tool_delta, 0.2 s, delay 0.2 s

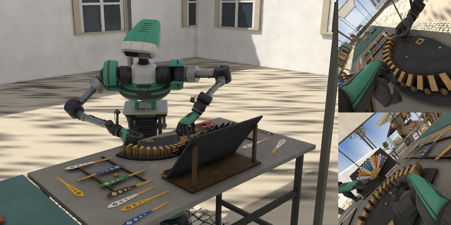R -147 696 1915, 98 19 -7, -8 1 -100, 0, tips 18 38 106, 20 53 108, 6 44 68, -10 41 61, -22 40 54. L 78 684 1892, 1 100 -1, 90 0 43, 17, tips 17 -25 107, 17 -69 108, 6 -43 74, -10 -40 66, -21 -39 60. Base. Camera 757, 0 28 96, 100 1 0

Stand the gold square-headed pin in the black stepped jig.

R498500500500501500500t500501500i500497498m500500499r500500500l500500500 L500500500500500500501t500500500i500500500m500500500r500500499l500500500 B500500500
